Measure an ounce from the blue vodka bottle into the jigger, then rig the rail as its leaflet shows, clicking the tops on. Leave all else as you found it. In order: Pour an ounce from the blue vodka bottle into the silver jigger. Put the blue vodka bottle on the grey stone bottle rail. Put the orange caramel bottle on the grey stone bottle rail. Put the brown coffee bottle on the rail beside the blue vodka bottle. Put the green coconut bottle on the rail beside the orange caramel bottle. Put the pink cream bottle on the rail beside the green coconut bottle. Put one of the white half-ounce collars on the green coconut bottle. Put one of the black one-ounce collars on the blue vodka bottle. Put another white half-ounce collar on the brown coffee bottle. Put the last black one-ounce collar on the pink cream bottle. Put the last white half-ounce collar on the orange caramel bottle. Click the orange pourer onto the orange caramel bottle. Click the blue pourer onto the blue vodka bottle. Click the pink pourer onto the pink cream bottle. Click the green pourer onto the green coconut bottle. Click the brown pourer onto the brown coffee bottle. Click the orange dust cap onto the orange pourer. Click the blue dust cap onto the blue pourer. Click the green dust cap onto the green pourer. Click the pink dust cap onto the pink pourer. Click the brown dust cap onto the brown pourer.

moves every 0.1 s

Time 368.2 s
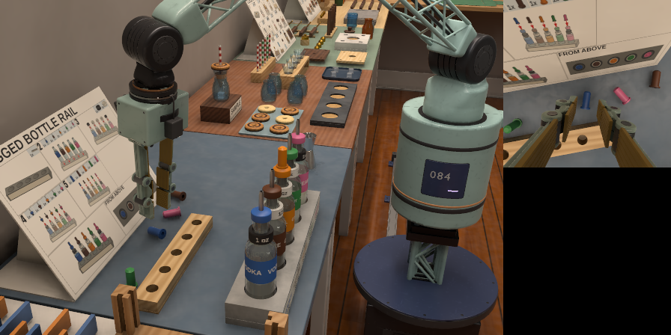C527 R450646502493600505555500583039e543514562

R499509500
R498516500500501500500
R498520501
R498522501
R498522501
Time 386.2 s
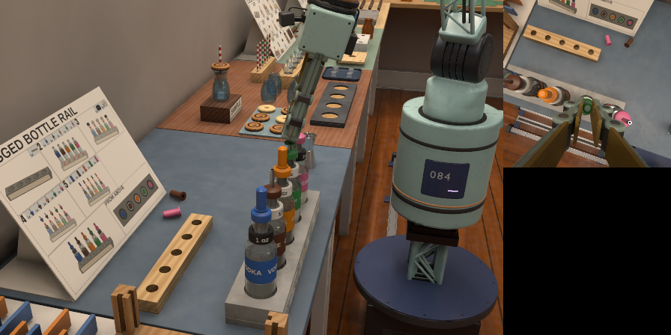C527 R521605503474597502507500600015e605462581

R500506500
R500506500
R500506500
R500506500
R500506500
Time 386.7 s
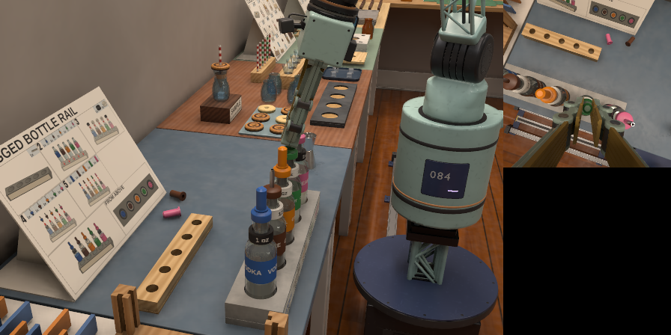C527 R521608503474597502507500600015e604463580

R501507500
R500509500
R500500500
hold
hold
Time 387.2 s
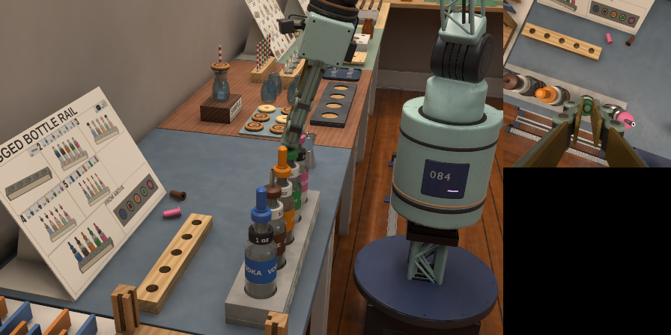C527 R521608503474597502507500600015e604463580

hold
hold
hold
R500500501500500500529
hold
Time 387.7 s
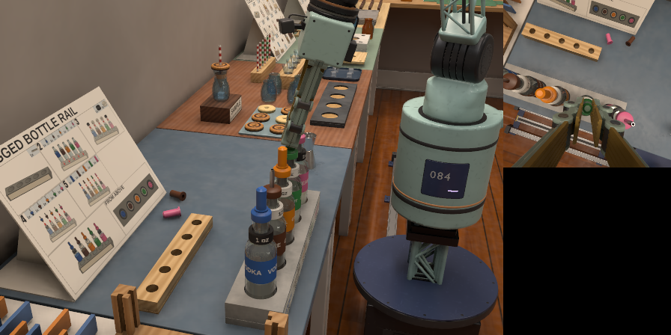C527 R521608503474597502507500600019e604463580

hold
hold
hold
hold
R500498500
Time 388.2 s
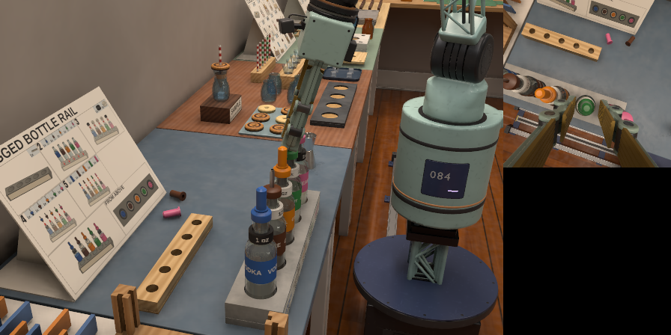C527 R521608503474597502507500600044e604463580

R500491500
R499481500
R497469501
R491468503500499499500
R477485507500498498500
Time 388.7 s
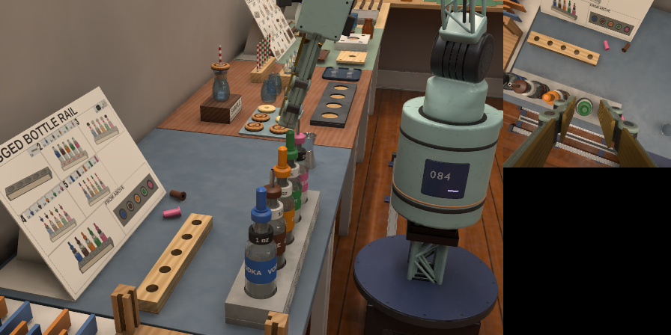C527 R519596504474597501506500600044e606460584

R465509510500497497500
R460525511500496496500
R462528511500496497500
R463531511500496498500
R463532511500496499500
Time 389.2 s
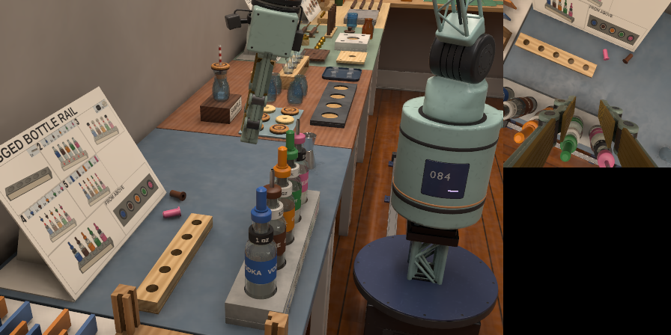C527 R498608510482598500499500600044e591467582

R463531511500497499500
R463531511499497499500
R463531511499496499500
R463530512500496499500
R463531511500496498500
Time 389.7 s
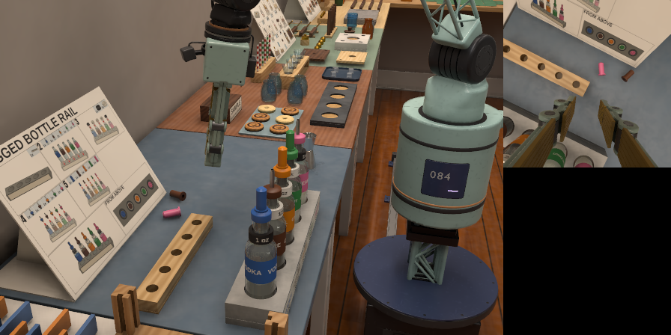C527 R479624515487599499492500600044e572478579

R463531511500497498500
R463531512500497499500
R464530511500496499500
R466531511499496499500
R470530509499497500500
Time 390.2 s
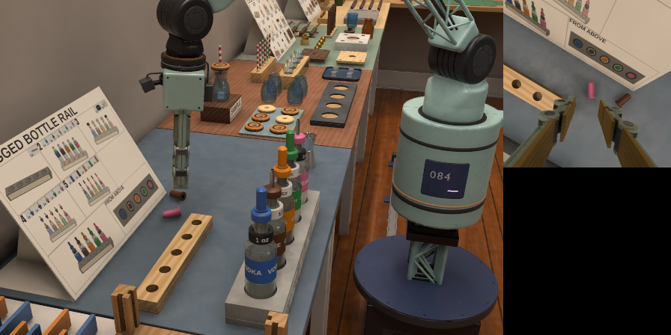C527 R460640521492600499486500599044e553493577

R481524505
R491517502
R497508501500500502500
R499502500500500501500
hold
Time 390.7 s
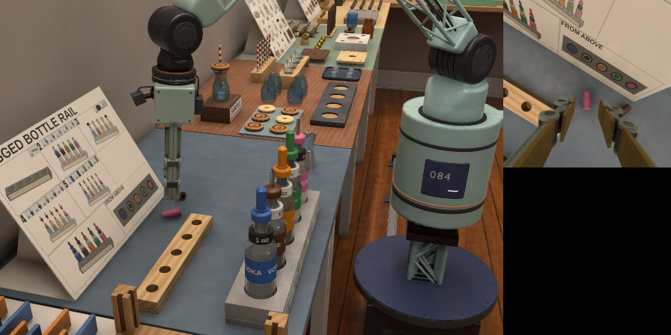C527 R456646522492600498485500599044e548499576

hold
R500505500
R499511500
R498518499
R498521499
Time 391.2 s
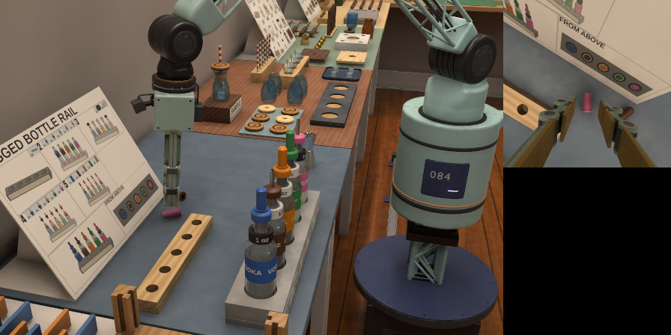C527 R456651522492600498485500599044e546501575

R498523500
R498522500
R499517500
R500514500
R500507500
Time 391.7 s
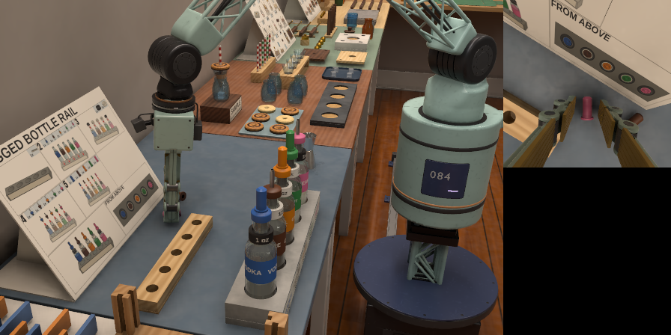C527 R455661522492600499485500599044e543506573

R499502500
hold
hold
R500500500500500500463
hold
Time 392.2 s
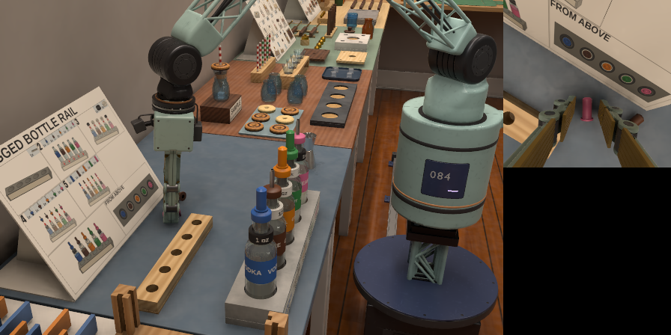C527 R455661522491600498485500599042e542506573

hold
hold
hold
hold
R500499500
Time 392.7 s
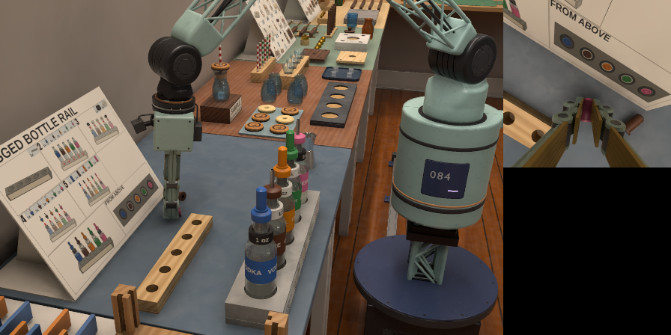C527 R455661522491600498485500599016e542506573

R500492500
R500482500
R501469500
R500460500
R500453500
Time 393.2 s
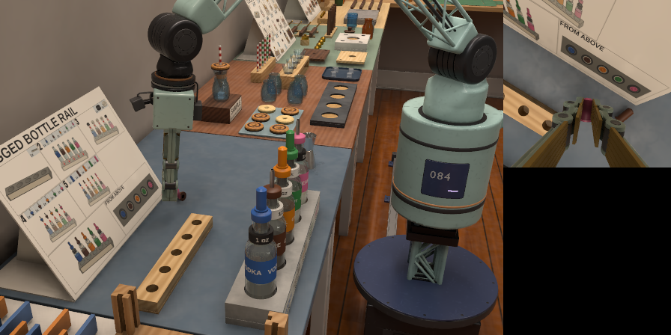C527 R455646522491600498485501599016e547500576

R501452500
R504452500500501502500
R508452500500502505500
R516453500500503510500
R522457499499504514500
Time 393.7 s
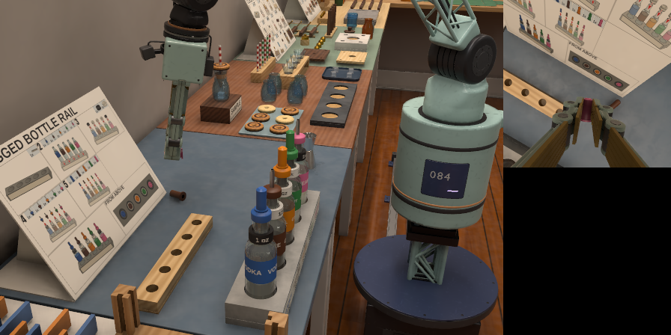C527 R460622522481598497488501599016e560485581

R527465499499505517500
R527474500500506517500
R526481499500506516500
R524486499501505514500
R521490499501504513500
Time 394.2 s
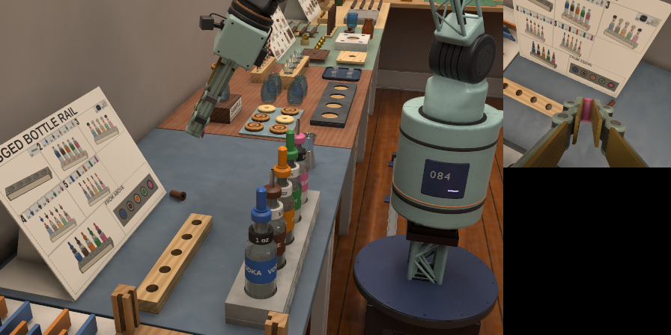C527 R473610522452588498497500600016e585468586

R520493499501504512500
R520493499501505512500
R520493499501505512500
R520493499501505513500
R520493500501505513500
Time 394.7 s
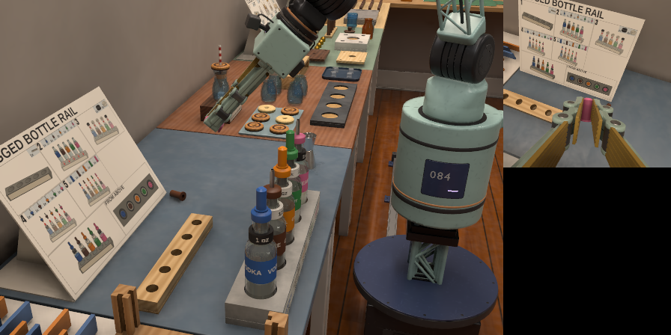C527 R483606522435576502504500600016e598463584

R523491500502505515500
R526490500502506517500
R530489499503507520500
R533489499504508522500
R535488499505509524500
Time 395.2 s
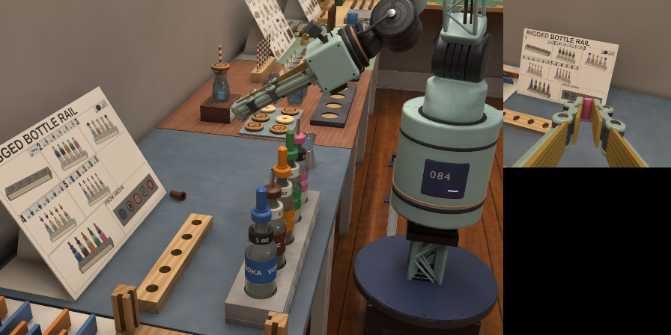C527 R499600521413549511514501599016e609464574

R536487499506510525500
R537487499507511525500
R537488500507511525500
R537489501508511525500
R537490500508511525500
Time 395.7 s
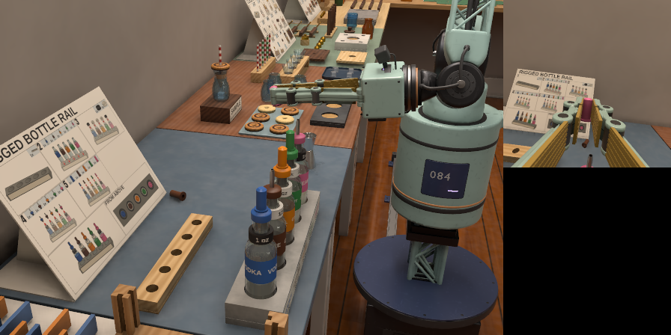C527 R519593521404509527527501596016e617477549

R535497500508510524500
R528509500508509520500
R518518501506507515500
R508521501
R501518502
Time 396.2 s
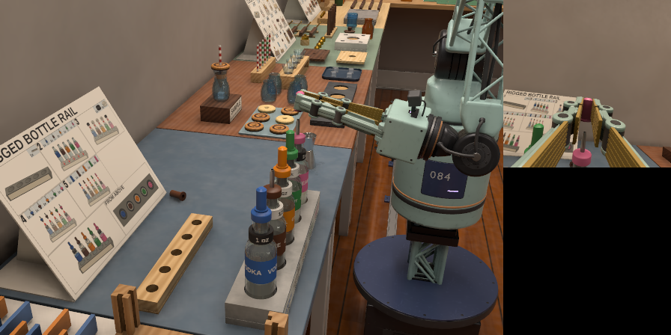C527 R530599520408482535535501594016e617499523

hold
hold
R500500501
hold
R500501501501500500500
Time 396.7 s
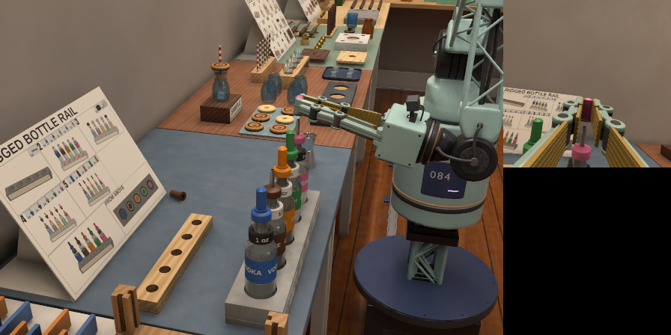C527 R530600521408483536536501593016e616501522

R500503501501500501500
R500506500501500502500
R500506500501500503500
R500506500
R500506500
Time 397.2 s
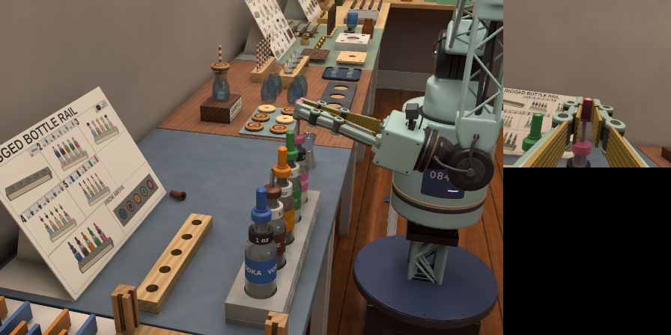C527 R529602521409479535536500593016e615505519

R500506500
R500506500
R500505500
R500506500
R500506501
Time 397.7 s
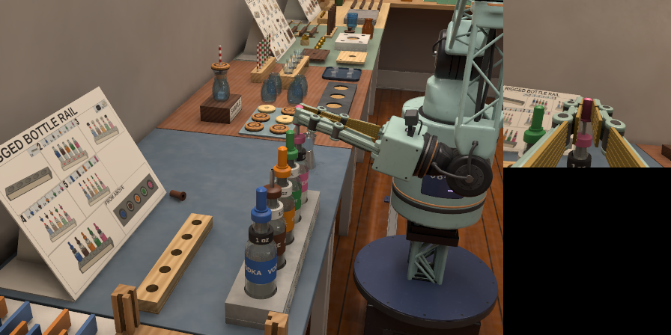C527 R530606521409479535536500593016e614508517

R500506500
R500506500
R500506500
R500506500
R500505500
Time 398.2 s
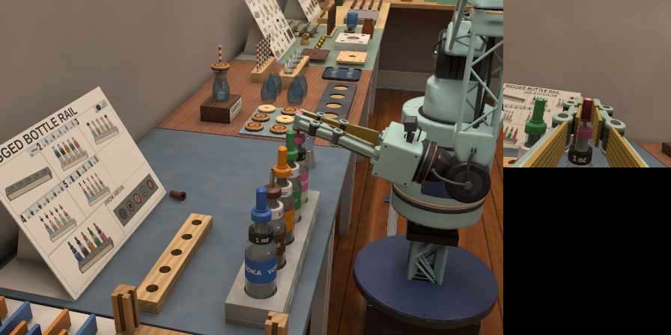C527 R529609521409479535536500593016e614511515

R500505500
R500506500
R500506500
R500506500
R500506501
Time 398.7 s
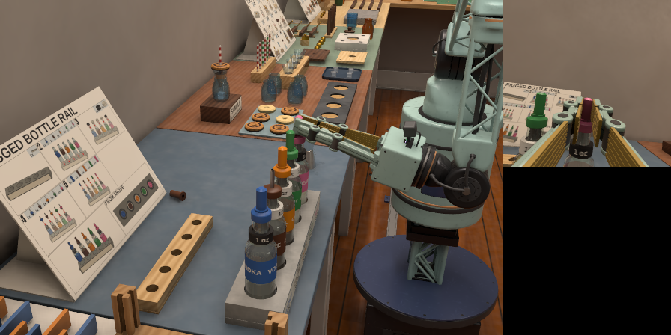C527 R530611521409479535536500593016e613513513

R500508501
R500500500500500500500
R499500500500500499500
hold
hold
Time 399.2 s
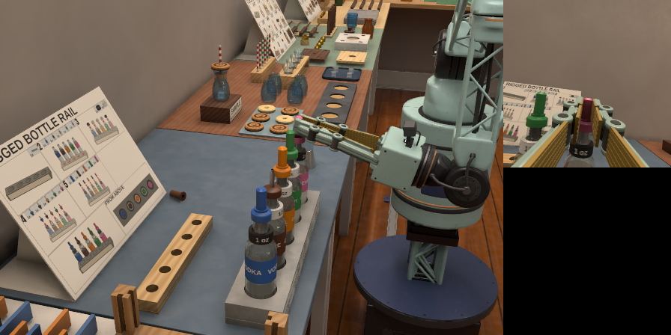C527 R529611521409480535536501593016e613513513

hold
hold
R500500500501500500521
hold
hold
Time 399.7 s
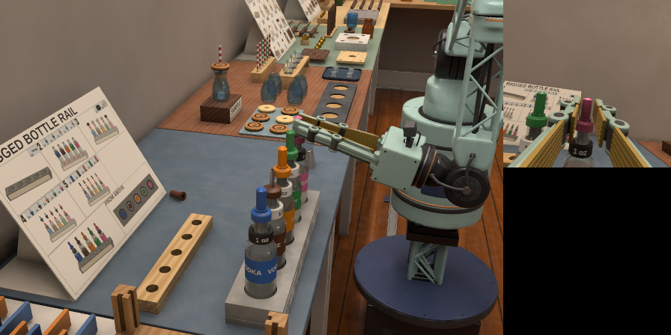C527 R529611521409479535536500593032e613513513

R500501500500501500500
R500500500
R505498498
R512496496
R520489493
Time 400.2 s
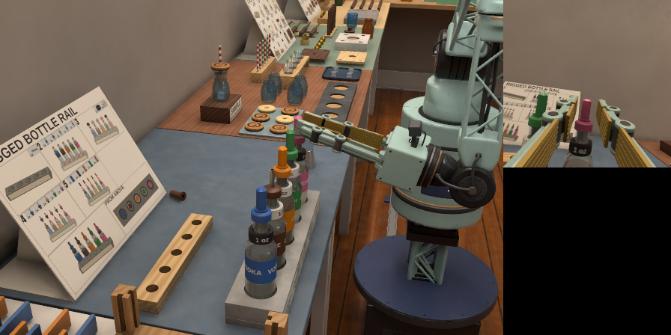C527 R533610520409479535536500593037e615513513

R523481491
R518468493
R507459497499500499500
R489463505497501494500
R474476509494503486500
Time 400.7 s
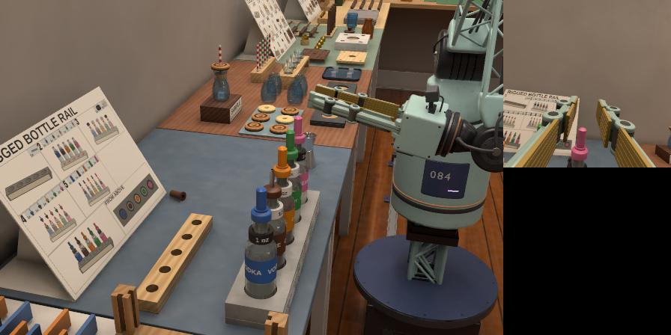C527 R536594519408487537537500593037e623497524

R464494512492503481500
R462507513491503478500
R462517512490502477500
R462520513489502477500
R462522513488501477500
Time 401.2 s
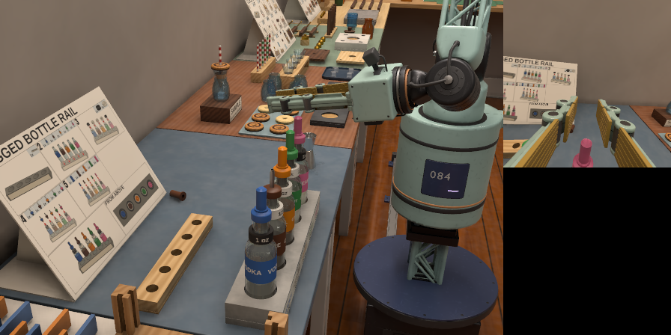C527 R515600525414527543544499590037e614479547

R461523513488501476500
R461522513487501476500
R461522513487501476500
R462522513486502477500
R462523513486502477500
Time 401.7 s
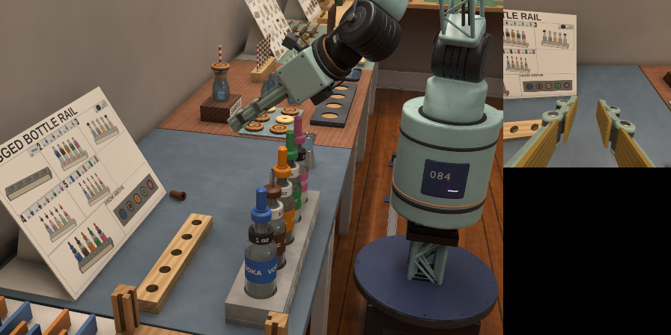C527 R495612532436567538550498587037e600471566

R461522513486501478500
R461522513485501478500
R462522513485502479500
R461521513485502480500
R462522512485502480500
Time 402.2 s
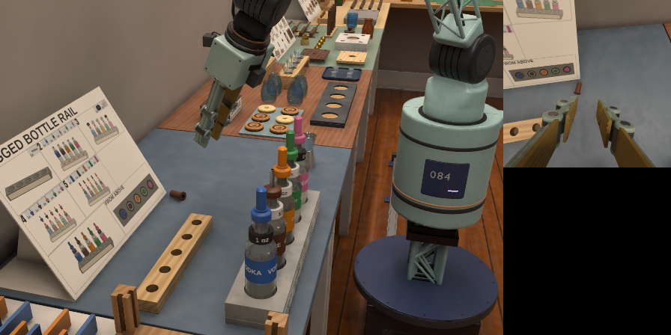C527 R475623539469592522554498584037e579474579

R462522513485503481500
R462524513485503481500
R462526513484503481500
R466531511486502483500
R474536508489502487500
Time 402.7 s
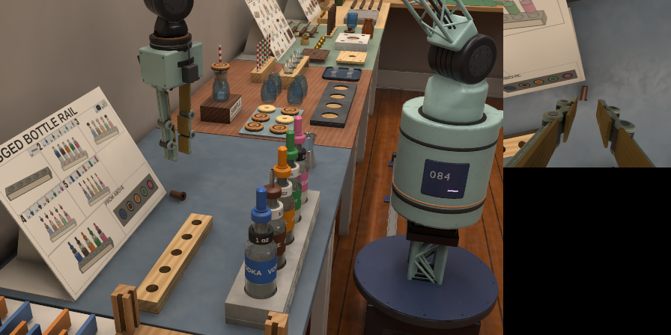C527 R456636545502600500558499582037e549490589

R485536504492501492500
R495530502
R501518501
R502508499
R501503500
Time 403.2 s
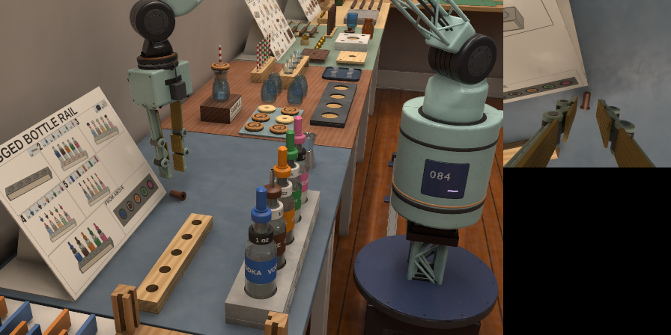C527 R454646546507600495558500581037e539499591

hold
hold
R500505499500501500492
R501511498
R501518498
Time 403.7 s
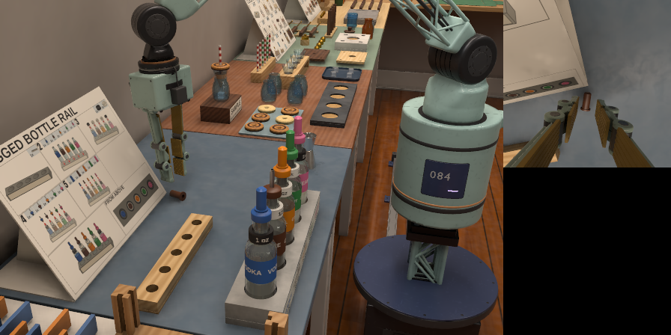C527 R454649545507600495559500581029e539500591

R502522498
R502523498
R501521499
R501517500
R501514500
